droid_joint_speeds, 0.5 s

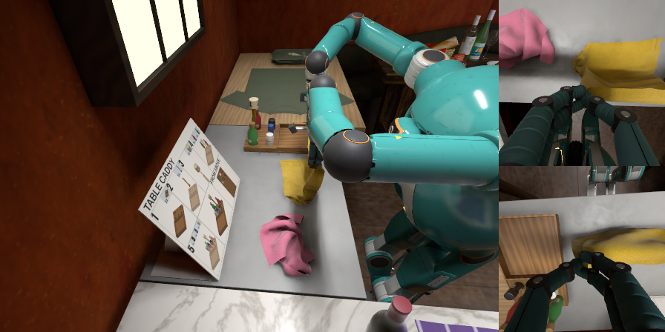R joints 103 80 -84 124 101 -79 -25, 386 -228 171, -1 1 -100, 0 100 1, 0, tips 0 -7 145, 12 4 147, -12 -3 145. L joints 103 36 -73 105 -85 90 1, 388 -15 172, -1 0 -100, -1 -100 0, 0, tips 0 7 145, 12 -2 146, -12 -3 146. Torso joints 463. Base. Camera 484 718 711, 11 -78 -61, -99 -11 -4

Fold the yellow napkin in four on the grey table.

[-0.19, 0.03, -0.09, 0.28, -0.29, 0.16, 0.24, 1.00, 0.000, 0.000, 0.000, 0.000, 0.000, 0.000, 0.000, 0.000, 0.000, -0.13, -0.06, -0.13, 0.25, -0.19, -0.11, 0.26, 1.00, 0.000, 0.000, 0.000, 0.000, 0.000, 0.000, 0.000, 0.000, 0.000, 0.000, 0.000, 0.000, 0.000]
